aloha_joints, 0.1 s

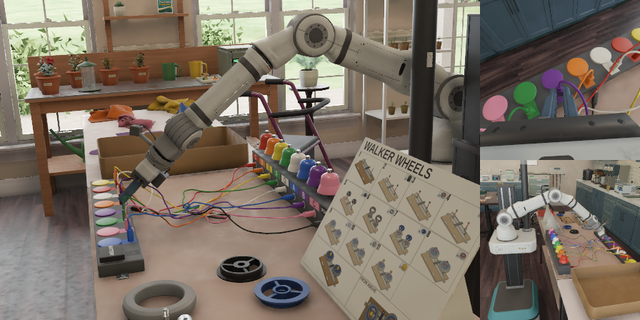R joints -89 60 69 -59 16 73, 126 821 866, 25 65 -72, 93 -36 0, 11. Torso joints 492. Base. Camera -1252 827 1302, 95 -20 -26, -22 -97 -4
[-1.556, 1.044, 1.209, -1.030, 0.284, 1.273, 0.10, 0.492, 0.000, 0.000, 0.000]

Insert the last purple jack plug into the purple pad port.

[-1.556, 1.060, 1.209, -1.081, 0.276, 1.325, 0.00, 0.492, 0.000, 0.000, 0.000]
